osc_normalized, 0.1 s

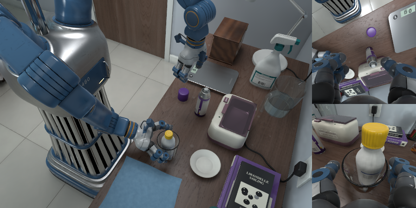R 557 -97 875, 87 32 -38, 34 -94 -3, 97, tips 0 -61 116, 15 59 117, -15 59 118. L 539 128 1026, 0 0 -100, 35 94 0, 67, tips 0 46 116, 15 -44 117, -15 -44 117. Camera 721 -500 1631, -28 56 -78, 88 47 1

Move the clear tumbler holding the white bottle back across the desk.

[0.002, 0.001, -0.006, -0.019, 0.016, 0.007, -0.71, 0.000, 0.000, 0.000, 0.000, 0.000, 0.000, 0.000, 0.000, 0.000, 0.000, 0.000, 0.000, 0.000, 0.000, 0.000, -0.18, 0.000, 0.000, 0.000, 0.000, 0.000, 0.000, 0.000, 0.000, 0.000]
